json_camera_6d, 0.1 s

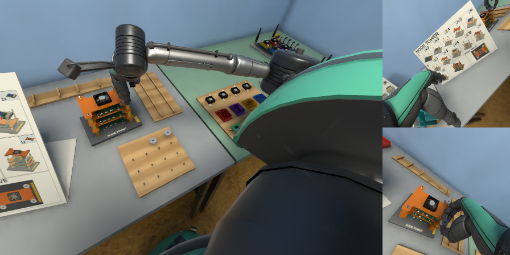R -186 -84 512, -11 61 79, -46 -73 50, 14, tips 15 32 123, 23 63 124, 6 60 125, -10 41 57, -22 41 52. L -518 230 101, -9 62 78, 29 76 -58, 96, tips 15 12 123, 21 -106 124, 4 -106 125, -13 -107 122, -28 -104 102. Base. Head -46 46. Camera 484, 9 -62 -78
{"right": {"position": [-0.186, -0.084, 0.512], "rotation": [-0.880, 0.310, -0.360, -0.463, -0.730, 0.502], "gripper": 0.014, "thumb": [0.015, 0.032, 0.123], "index": [0.023, 0.063, 0.124], "middle": [0.006, 0.060, 0.125], "ring": [-0.010, 0.041, 0.057], "little": [-0.022, 0.041, 0.052]}, "left": {"position": [-0.518, 0.230, 0.101], "rotation": [0.951, -0.174, 0.254, 0.294, 0.761, -0.578], "gripper": 0.096, "thumb": [0.015, 0.012, 0.123], "index": [0.021, -0.106, 0.124], "middle": [0.004, -0.106, 0.125], "ring": [-0.013, -0.107, 0.122], "little": [-0.028, -0.104, 0.102]}, "base": [0.000, 0.000, 0.000], "head": [-0.799, 0.804]}

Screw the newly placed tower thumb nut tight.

{"right": {"position": [-0.187, -0.084, 0.511], "rotation": [-0.987, 0.052, -0.152, -0.133, -0.795, 0.592], "gripper": 0.000, "thumb": [0.015, 0.041, 0.121], "index": [0.023, 0.060, 0.123], "middle": [0.006, 0.056, 0.123], "ring": [-0.010, 0.043, 0.056], "little": [-0.021, 0.041, 0.052]}, "left": {"position": [-0.518, 0.230, 0.101], "rotation": [0.951, -0.174, 0.254, 0.294, 0.762, -0.578], "gripper": 0.096, "thumb": [0.015, 0.012, 0.123], "index": [0.021, -0.106, 0.124], "middle": [0.004, -0.106, 0.125], "ring": [-0.013, -0.107, 0.122], "little": [-0.028, -0.104, 0.102]}, "base": [0.000, 0.000, 0.000], "head": [-0.799, 0.804]}
